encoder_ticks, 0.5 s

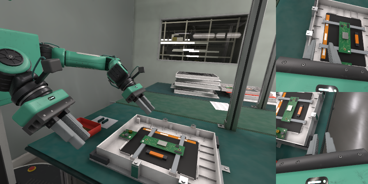R joints 76 56 -77 131 -137 78 69, 578 -212 120, 70 8 -71, 10 -99 -1, 19. L joints 83 35 -89 105 -141 63 67, 710 78 94, 74 -20 -65, -26 -96 0, 32. Torso joints 486. Base. Camera 745 -466 308, -15 96 -25, 98 17 5
2910,2691,1176,3534,494,2940,2838,19,2990,2442,1034,3239,439,2760,2808,32,486,0,0,2048

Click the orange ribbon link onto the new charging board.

2889,2757,1179,3575,432,2894,2850,19,2992,2257,1028,3100,421,2794,2844,32,486,0,0,2048
